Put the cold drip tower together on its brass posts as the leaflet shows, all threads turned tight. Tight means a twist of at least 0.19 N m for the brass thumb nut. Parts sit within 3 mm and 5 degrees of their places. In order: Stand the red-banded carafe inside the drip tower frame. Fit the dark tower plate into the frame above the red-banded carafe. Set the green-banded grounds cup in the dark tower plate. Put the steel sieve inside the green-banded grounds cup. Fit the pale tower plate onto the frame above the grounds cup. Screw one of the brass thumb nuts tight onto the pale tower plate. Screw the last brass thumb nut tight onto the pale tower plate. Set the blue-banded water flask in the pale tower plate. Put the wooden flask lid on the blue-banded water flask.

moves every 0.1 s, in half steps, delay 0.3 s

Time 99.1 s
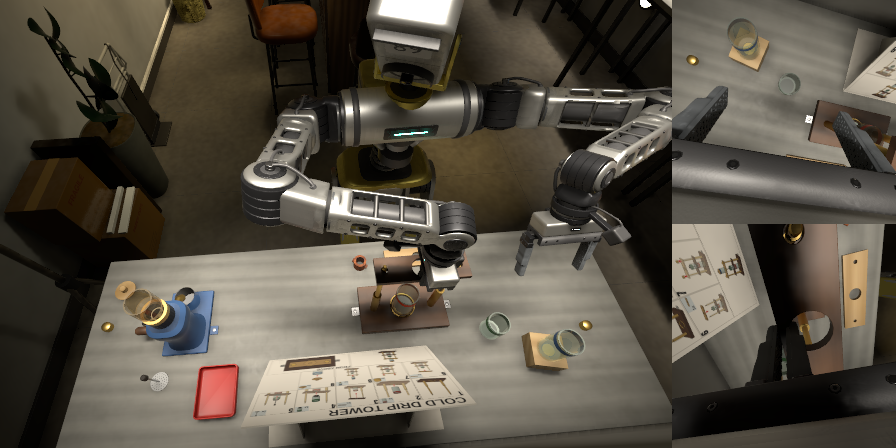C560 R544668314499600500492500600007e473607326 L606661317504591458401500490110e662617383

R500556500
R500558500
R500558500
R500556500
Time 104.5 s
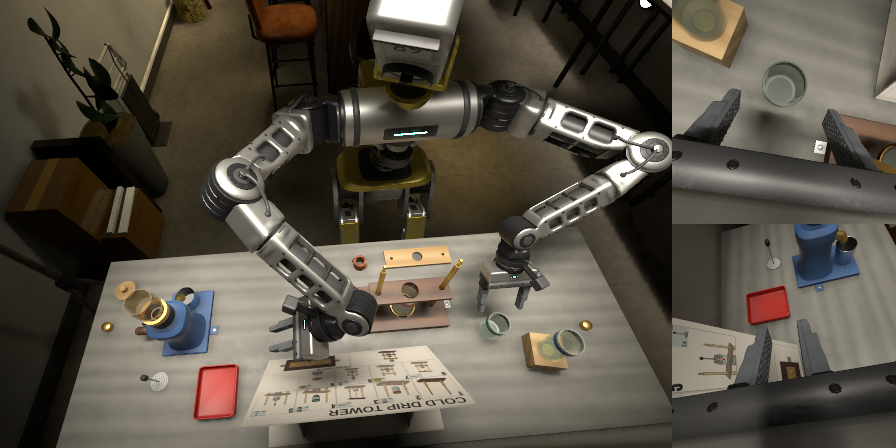C560 R466677286424564493491500600028e457609330 L600711311504587450400500492086e657636369

L504550472
L503540477
L502528483e486506483
L501520487e489504486
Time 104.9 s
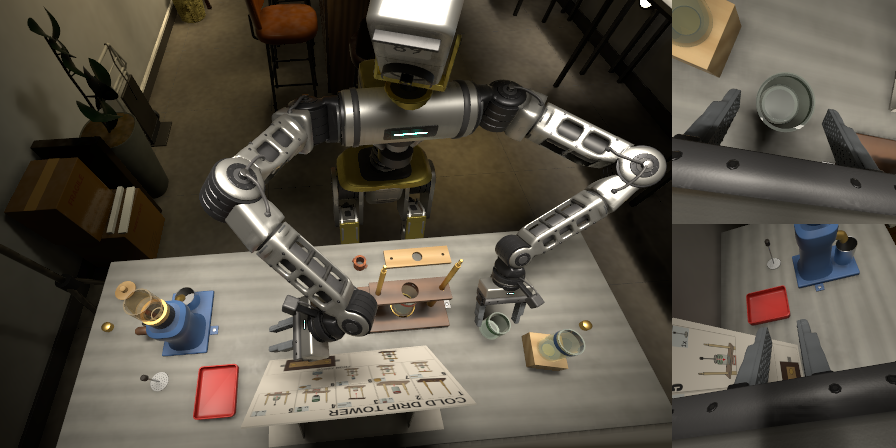C560 R466677286424564493491500600028e457609330 L601722304504587450400500492086e654641364

L502516489
L501510494
hold
hold
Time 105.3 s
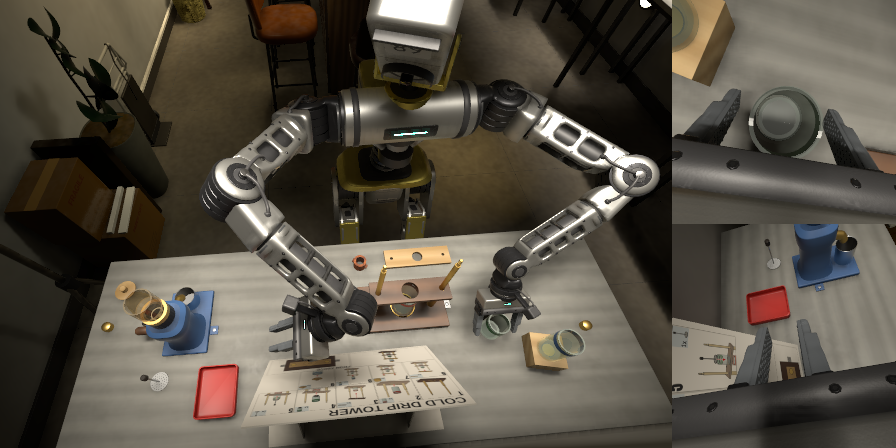C560 R466677286424564493491500600028e457609330 L601728301504587450400500492086e651642361

hold
L500500500500500500460
L500500500500500500460
L500500500500500500460
L500500500500500500490
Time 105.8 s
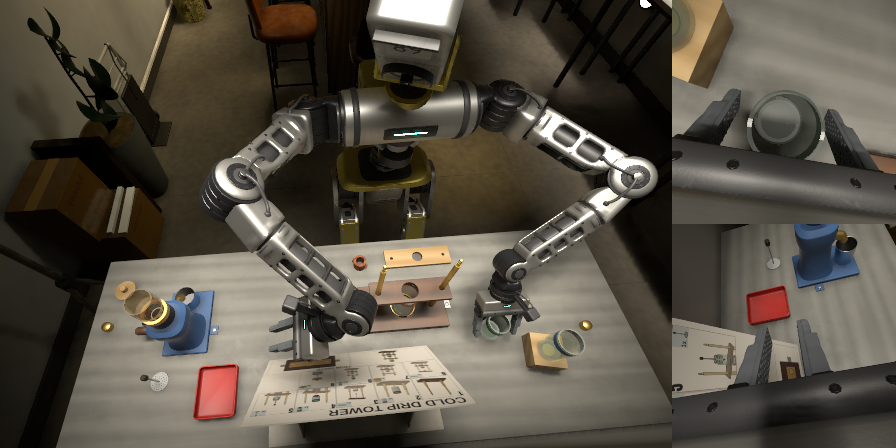C560 R466677286424564493491500600028e457609330 L601728301504587450400500492085e651643361

L500490500500500500490
L500472500500500500490
L498444500
L496418499
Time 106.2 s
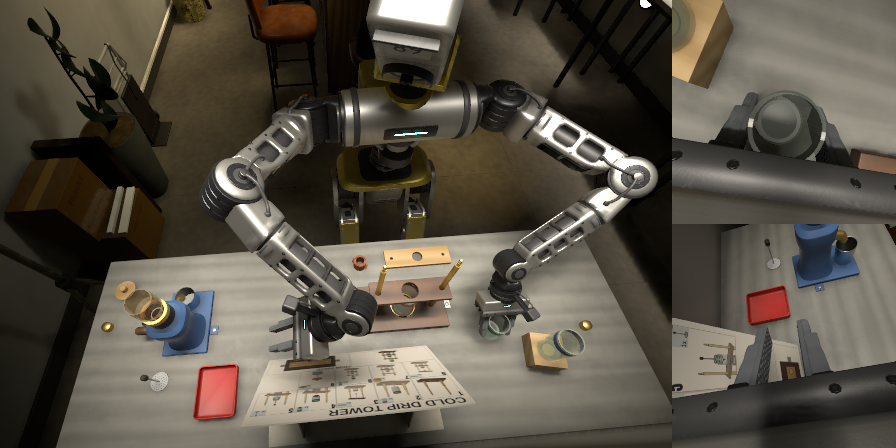C560 R466677286424564493491500600028e457609330 L601728301504587450400500492053e651642361

L487400497
L478394495
L468396493
L457398493e481450480
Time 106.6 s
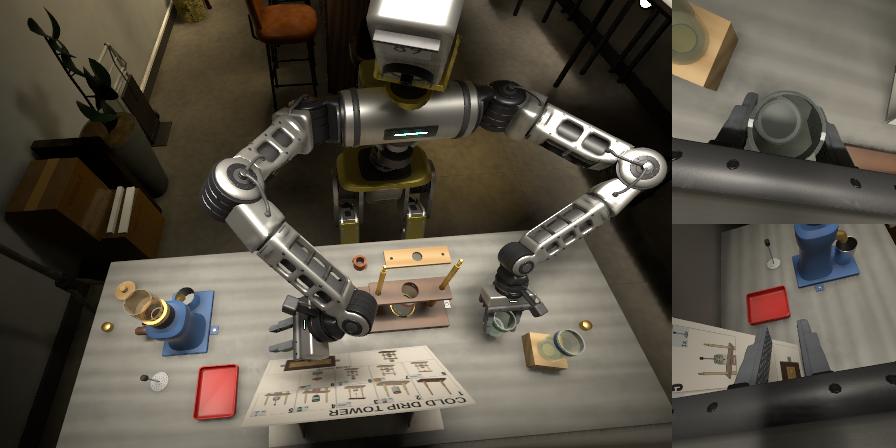C560 R466677286424564493491500600028e457609330 L601714301504587450400500492053e654635364

L449402493500500498500e473450471
L439408493e463450465
L431416493
L423422495
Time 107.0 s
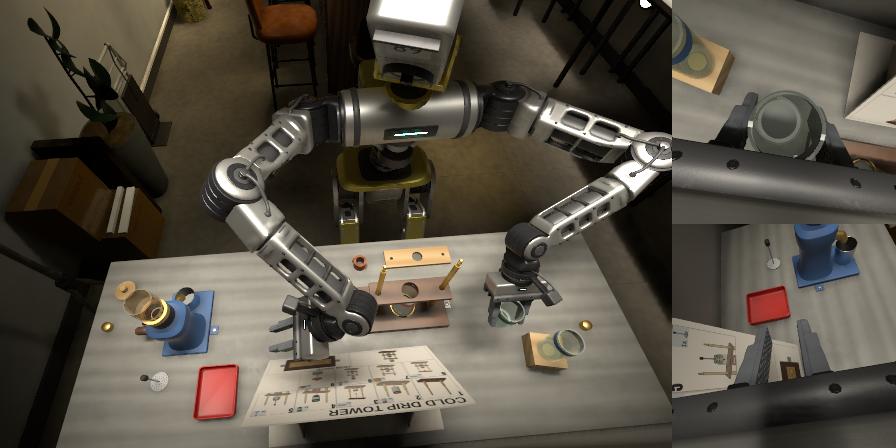C560 R466677286424564493491500600028e457608330 L593691300504587450400500492053e650624360

L416430499
L409440504
L402454512
L399470523
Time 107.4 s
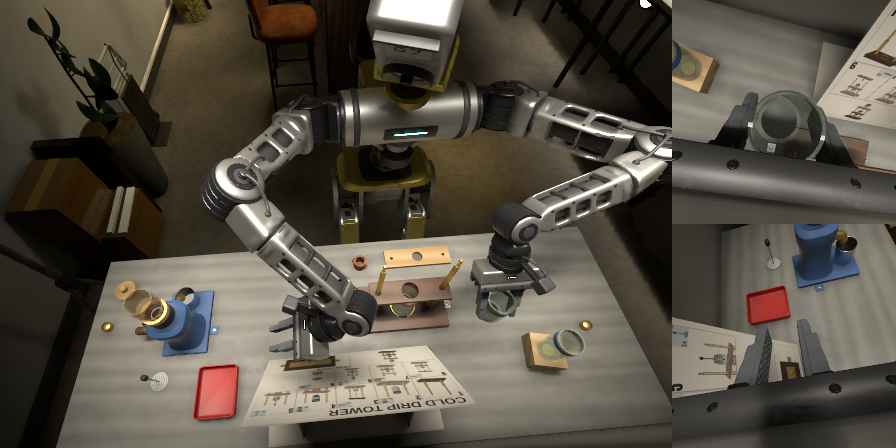C560 R466677286424564493491500600028e457609330 L577673299505587450400501492053e639614351

L406490536
L420510547
L443532554
L463552556e459510483
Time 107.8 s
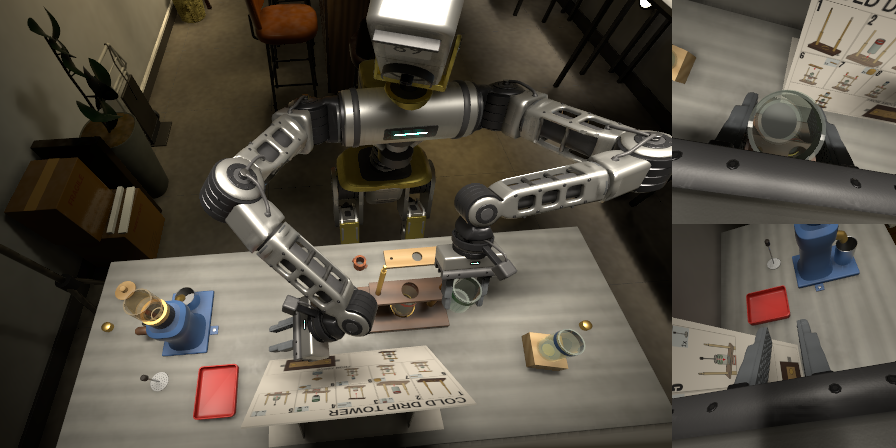C560 R466677286424564493491500600028e457609330 L556664302505587450400501492053e621609342

L480570548
L493582532
L500578518
L499558506
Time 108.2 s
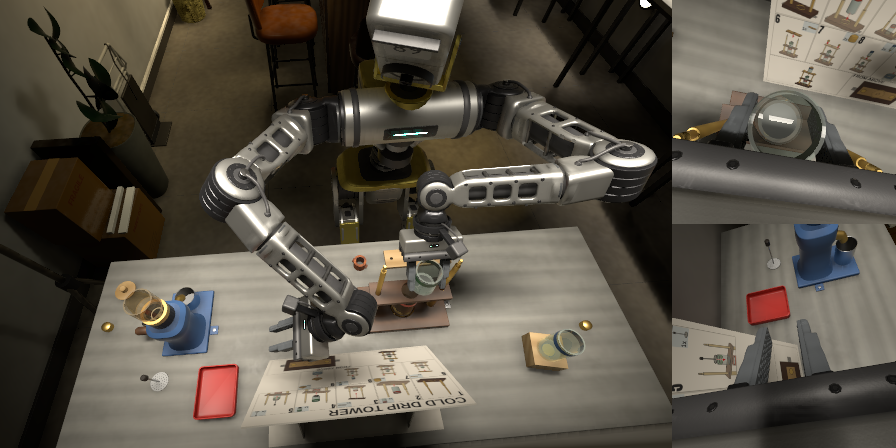C560 R466677286424564493491500600028e457609330 L544673314505586450400500492053e611611338

L498534502
hold
hold
L502498500
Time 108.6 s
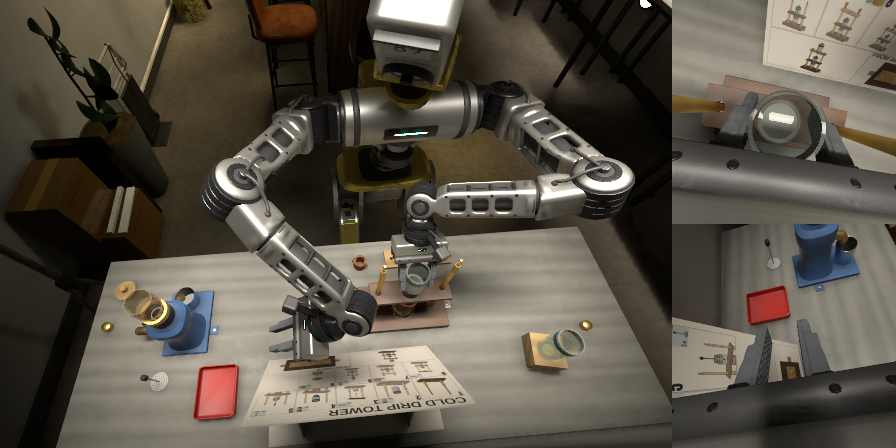C560 R466677286424564493491500600028e457609330 L544688317504587450400500492053e609618335

hold
L500502498
L500504498
L500508498
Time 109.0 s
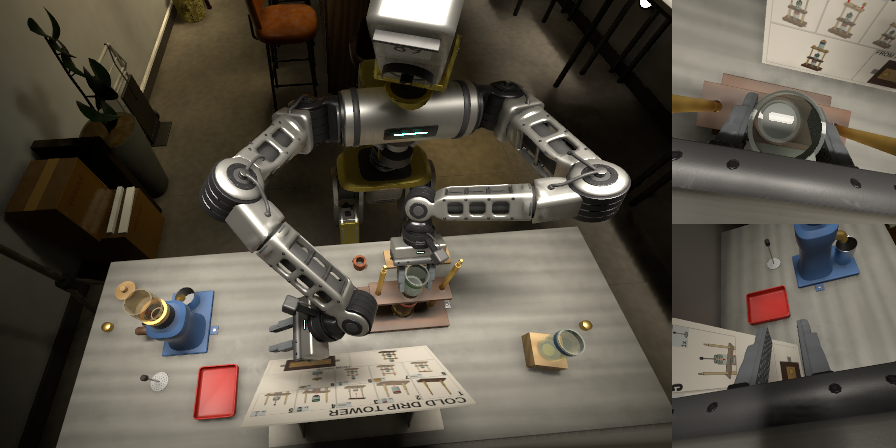C560 R466677286424564493491500600028e457609330 L544688317504587450400500492053e609618335

L500510498
L500510500
L500508500
L500508500
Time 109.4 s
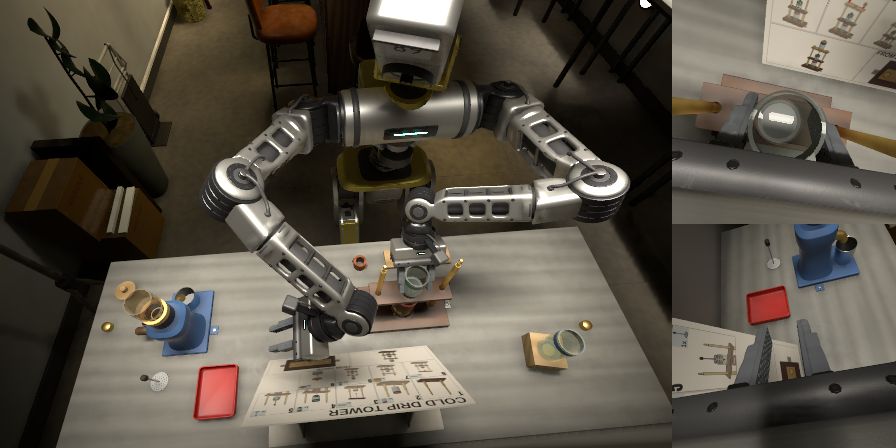C560 R466677286424564493491500600028e457609330 L544690317505586450400500492053e609619335

L500508500
L500510500
L500510500
L500508500
